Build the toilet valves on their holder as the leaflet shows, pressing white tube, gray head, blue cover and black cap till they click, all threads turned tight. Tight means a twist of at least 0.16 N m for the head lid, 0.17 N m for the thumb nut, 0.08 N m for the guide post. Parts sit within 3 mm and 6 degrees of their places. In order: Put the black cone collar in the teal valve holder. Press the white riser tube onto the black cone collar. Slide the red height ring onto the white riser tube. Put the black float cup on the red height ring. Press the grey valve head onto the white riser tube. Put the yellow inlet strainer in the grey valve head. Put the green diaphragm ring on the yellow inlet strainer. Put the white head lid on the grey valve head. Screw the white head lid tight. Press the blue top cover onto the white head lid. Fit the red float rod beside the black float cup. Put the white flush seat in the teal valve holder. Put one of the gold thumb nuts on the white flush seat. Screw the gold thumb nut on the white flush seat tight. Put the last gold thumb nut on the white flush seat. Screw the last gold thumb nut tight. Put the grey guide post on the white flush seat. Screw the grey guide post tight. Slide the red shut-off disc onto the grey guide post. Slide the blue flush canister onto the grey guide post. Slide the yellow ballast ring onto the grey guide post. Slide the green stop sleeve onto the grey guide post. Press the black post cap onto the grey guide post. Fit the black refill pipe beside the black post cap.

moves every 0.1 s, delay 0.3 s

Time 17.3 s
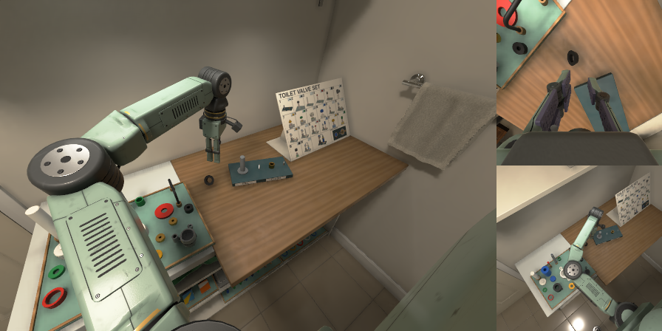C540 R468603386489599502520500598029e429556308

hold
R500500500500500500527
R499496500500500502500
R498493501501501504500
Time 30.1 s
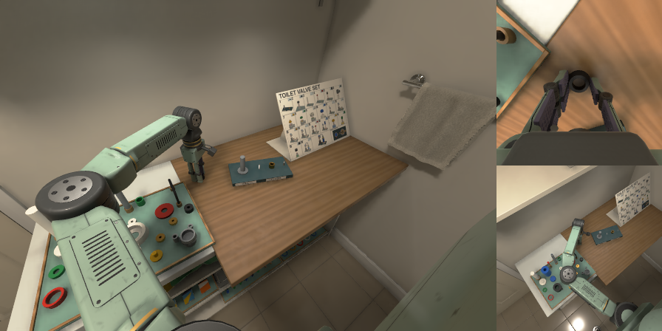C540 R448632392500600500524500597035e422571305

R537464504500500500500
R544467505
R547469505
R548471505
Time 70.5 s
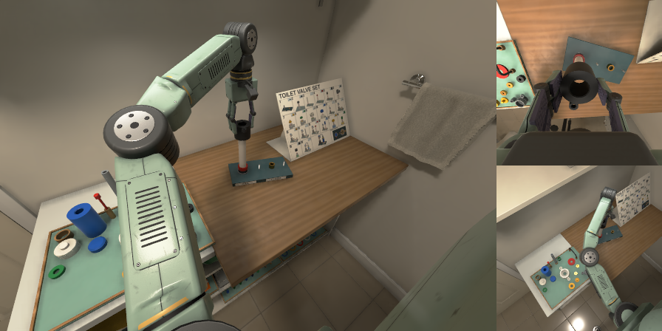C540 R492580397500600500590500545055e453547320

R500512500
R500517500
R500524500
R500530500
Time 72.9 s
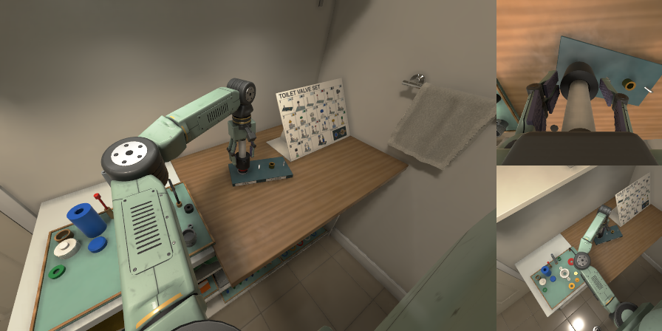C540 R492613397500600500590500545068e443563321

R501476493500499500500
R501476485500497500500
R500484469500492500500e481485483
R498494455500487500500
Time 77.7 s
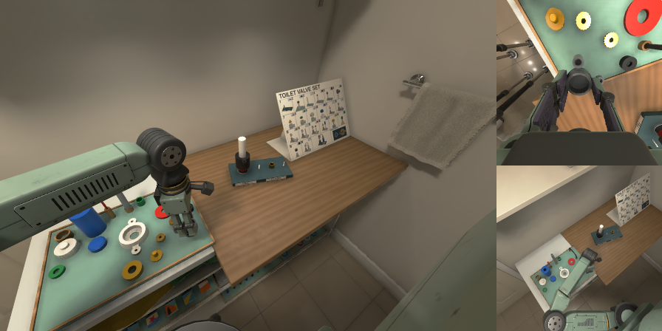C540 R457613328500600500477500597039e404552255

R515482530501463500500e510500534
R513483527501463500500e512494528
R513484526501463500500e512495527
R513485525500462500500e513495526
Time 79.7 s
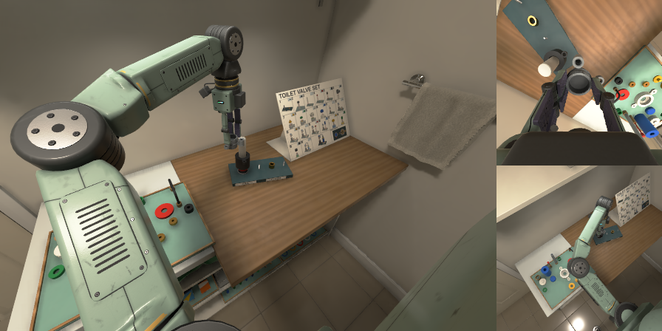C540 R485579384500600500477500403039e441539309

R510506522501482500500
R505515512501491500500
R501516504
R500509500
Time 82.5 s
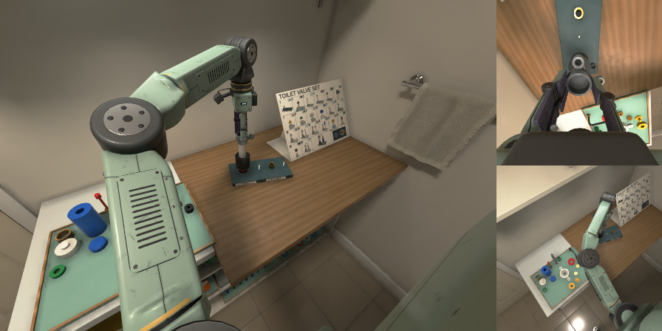C540 R492587397499600502517502402039e451543317

R502497501
hold
hold
R502497501499500499513
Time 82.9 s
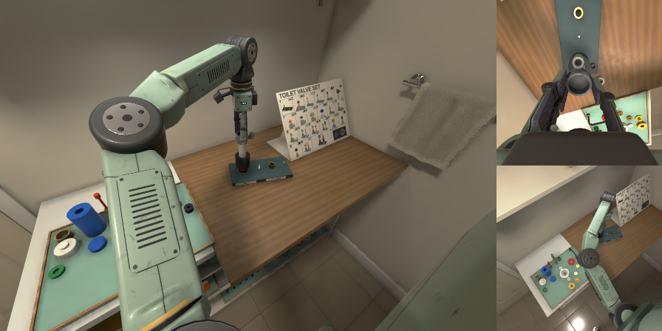C540 R492587396499600502517502402039e451543317

hold
hold
hold
hold
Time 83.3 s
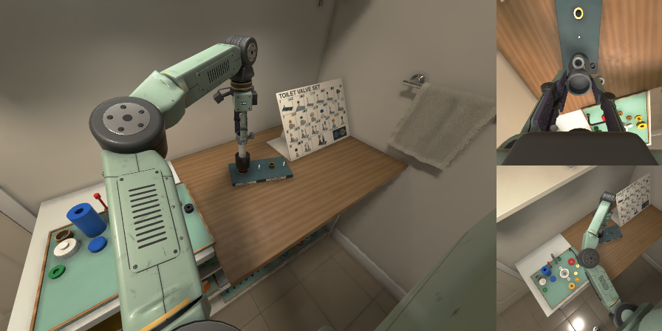C540 R492586397500600501517501402046e452543317

hold
R500495499
R500486499
R497479495
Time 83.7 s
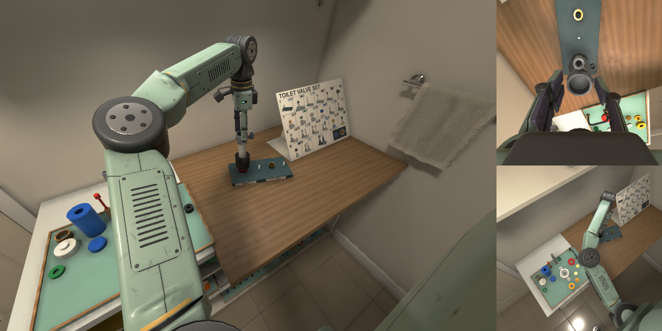C540 R492586397500600501517501402053e452543317

R492477488
R483485477e477494484
R475496465500501500500e459501476
R470508458e451504468
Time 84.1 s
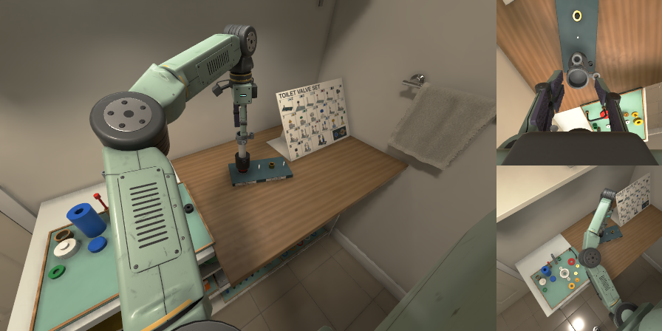C540 R491579394500600501517501402053e452540315

R469515455499502500500e452503463
R470519456499502500500e457504462
R470520456499502500500e460506461
R471521457499502499500
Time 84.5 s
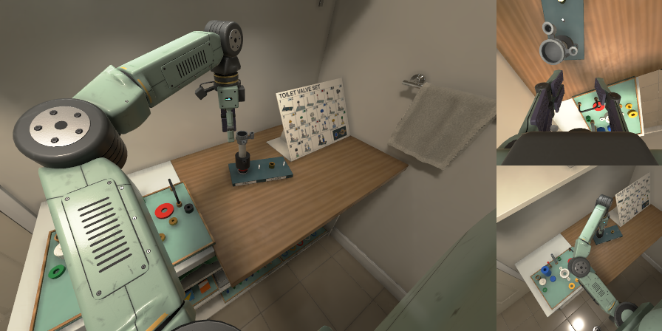C540 R480580378500600501516501401053e434540303

R470523456
R470524457499502500500
R470524457499502500500
R471524457499502500500
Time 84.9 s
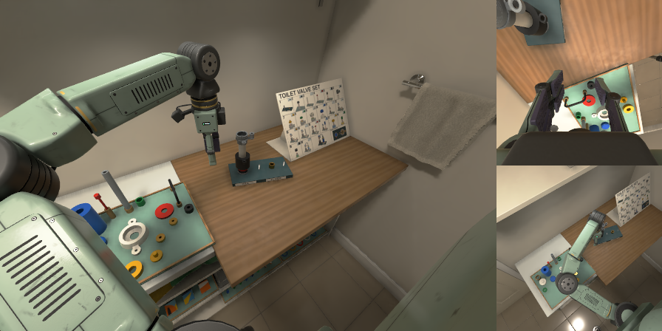C540 R467589360500600501513501401053e418543286

R470525456499502500500e477518454
R471524457499502500500e480520453
R471524459499502500500
R472524459499502500500
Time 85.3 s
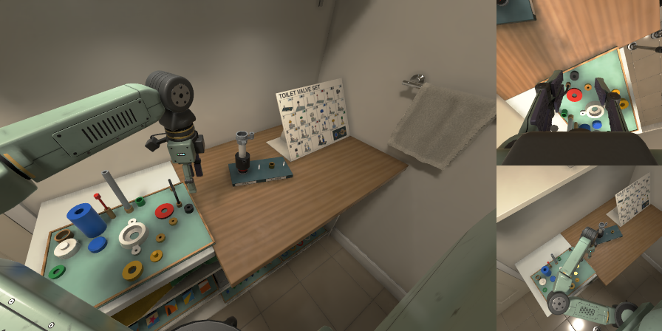C540 R455599342500600501510501401053e407549266

R471524458e493513447
R472524460499501500500e497511448
R473525461499501500500
R479524468499501500500
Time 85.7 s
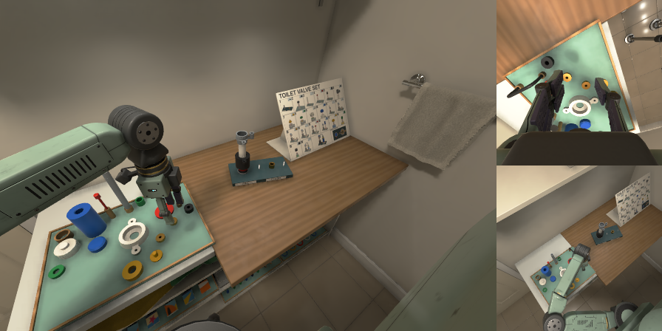C540 R443609325500600501508501400053e402556245

R485521478
R492515489
R497507496
hold
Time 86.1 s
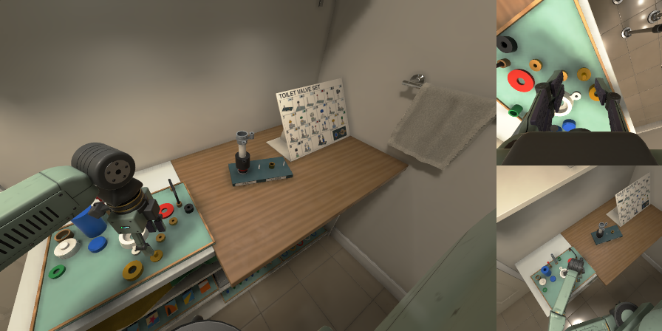C540 R434619312500600500506500400053e402562227

hold
R500504501500500500477
R500508501
R500511501
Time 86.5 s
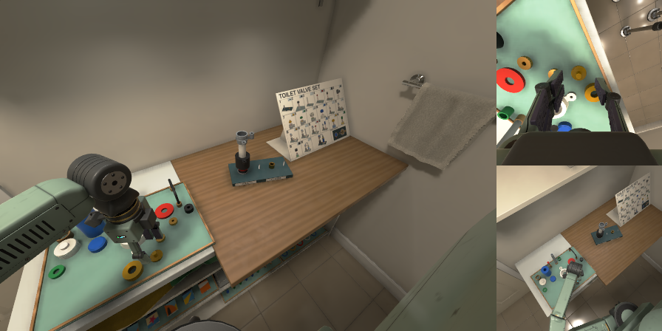C540 R433620311500600500506500400053e402563226

R501511500
R501512500
R500511500
R500507500
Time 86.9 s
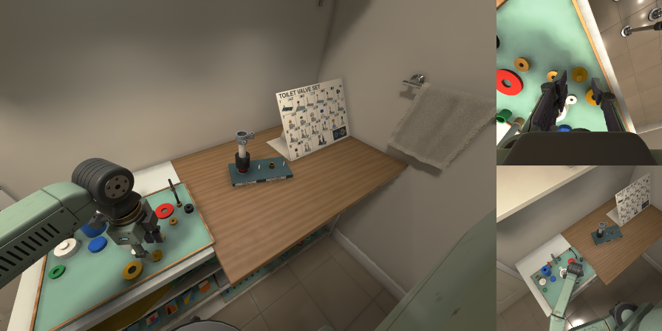C540 R433624311500600500506500400032e401565226

R500503500
hold
hold
R500500500500500500479
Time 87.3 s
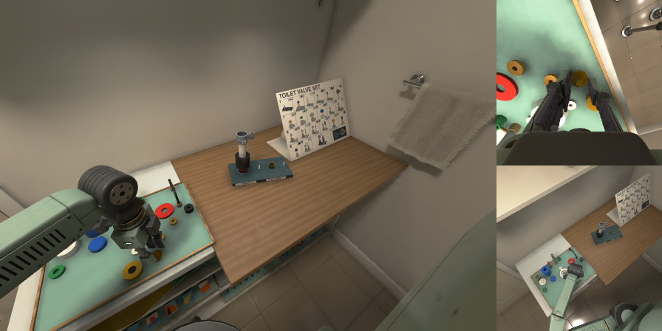C540 R433627311500600500506500400030e401566226

hold
hold
hold
hold
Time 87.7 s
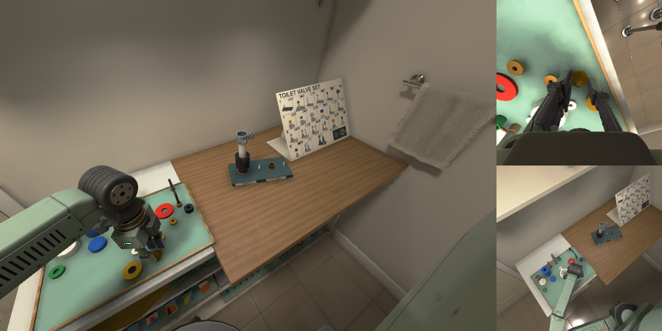C540 R433627311500600500506500400022e401566227

hold
R500495501
R501488501500500500497
R505480507
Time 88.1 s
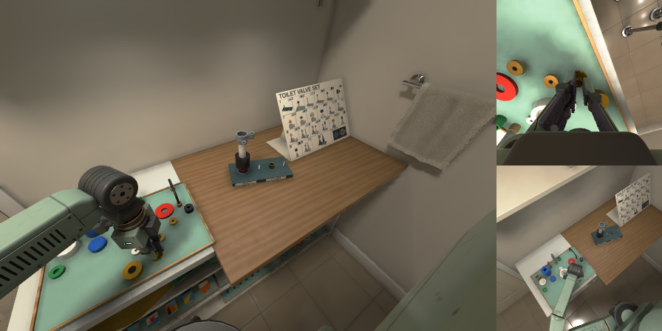C540 R433627311500600500506500400009e401566227

R512474518
R519472528
R524473535e500483546
R526474538e504483552
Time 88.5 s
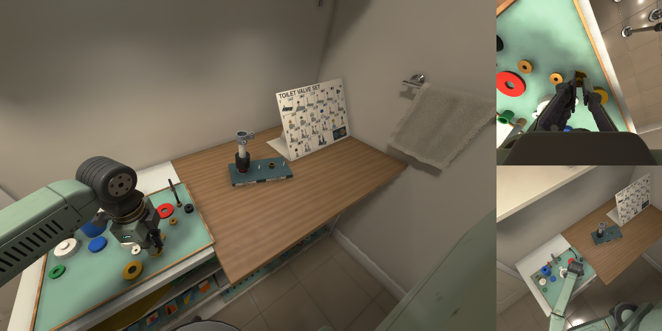C540 R436620315500600500506500400009e401562231

R526476539e507483550
R527477539e510483549
R527477539e513484547
R527477540e516485547
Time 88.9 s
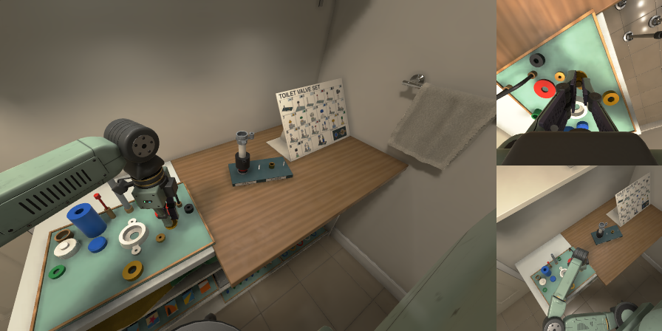C540 R446609330500600500506500400009e402554251

R526477539e518486544
R527477539e521487543
R527477539e524488543
R527477539
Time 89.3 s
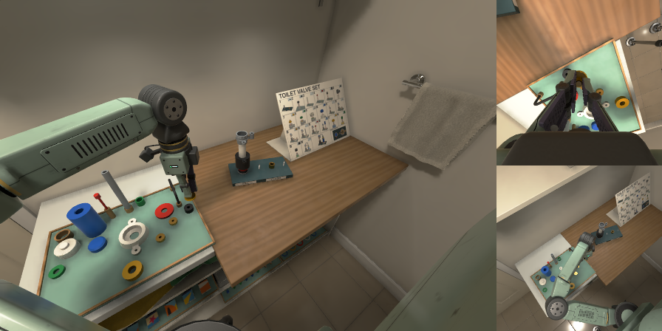C540 R457599346500600499506499400009e409547271

R526477539e526498543
R527477540e527505545
R527478540e531502543
R527477540
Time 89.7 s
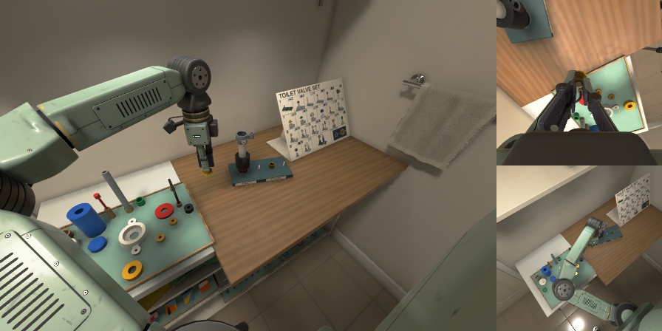C540 R469589363500600499506499400009e419544289

R527476540
R527478539
R527480540
R525485536
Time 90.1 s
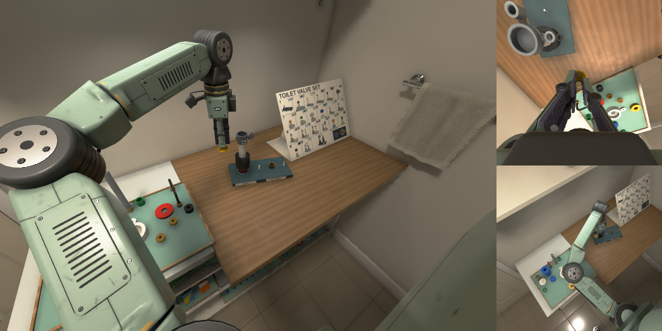C540 R480579379500600499506499400009e434543305

R521494530
R513505521
R505513511
R500513504
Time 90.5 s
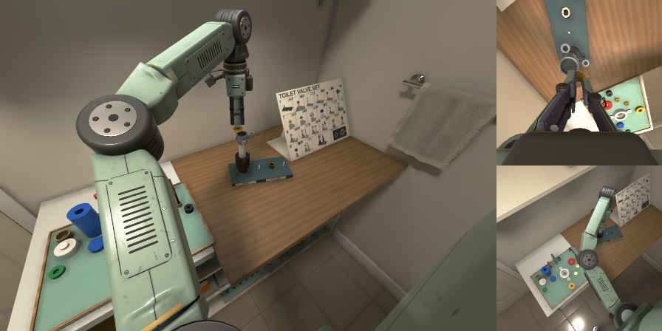C540 R491573394500600499506499400009e453542317

R499507501
hold
hold
hold
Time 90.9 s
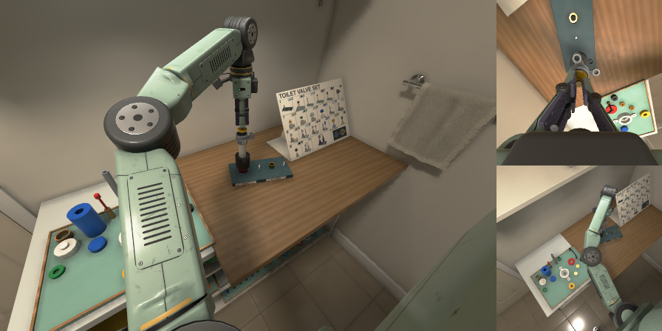C540 R492577397500600500506500400009e455544319

R499503499
R499506499
R500508499
R500508500
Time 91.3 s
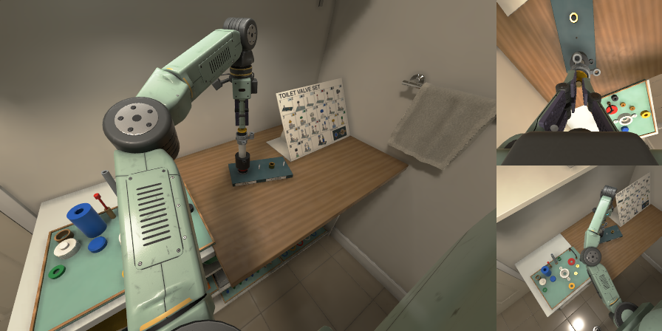C540 R492578397500600500506500400009e454544319

R500505500
R499502500
hold
hold
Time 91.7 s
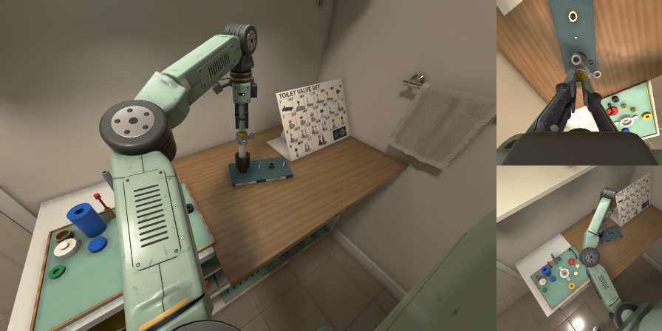C540 R492581397500600500506500400009e453545319

R500505500
R500509500
R500508500
hold
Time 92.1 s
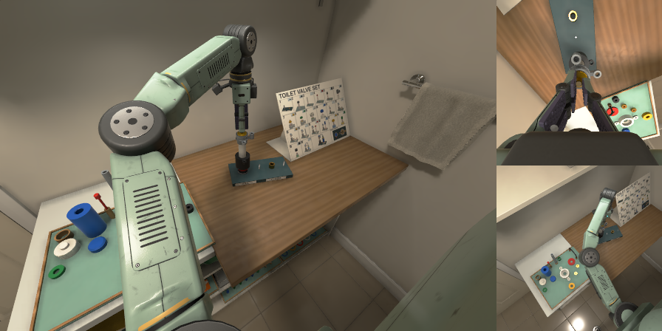C540 R492582397500600500506500400009e452545319

hold
hold
R500500500500500500513
hold
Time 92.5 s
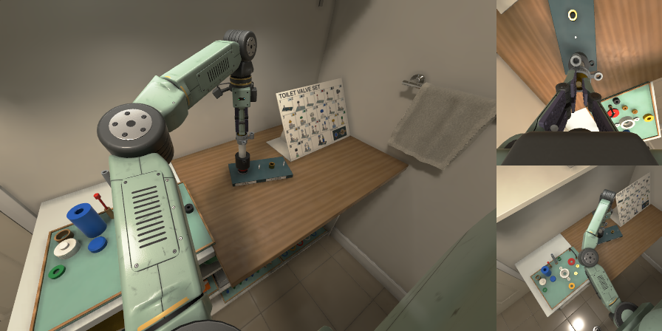C540 R492584396500600500506500400009e452546319

hold
hold
hold
hold
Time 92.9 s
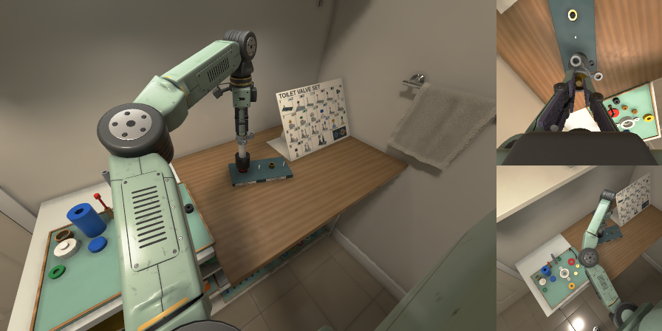C540 R492584396500600500506500400021e452546319

R500496500
R500488500
R494484495500502500500
R484486487500505500500
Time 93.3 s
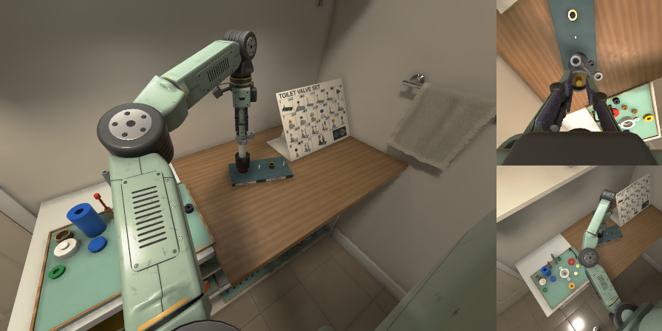C540 R492583396500600500506500400022e452546319

R472494479500509500500
R464503471500513500500
R460511467499516500500
R457515466499518500500e454511469
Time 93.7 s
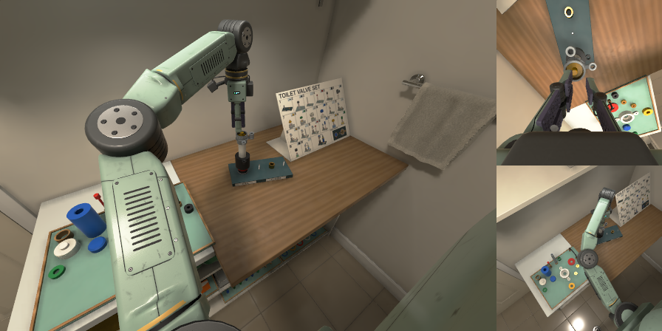C540 R486578392500600500499500400022e446543314

R457516466499520500500e457515468
R458516467499521500500
R459516467499523500500
R459516467499524500500
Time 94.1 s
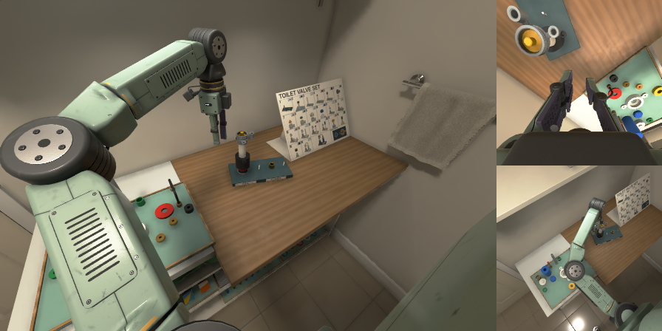C540 R468583378500600501474500403022e427547301

R459516467499524500500
R458516467499525500500e474511460
R459516467499526500500e478506457
R459515466499527500500e480509457
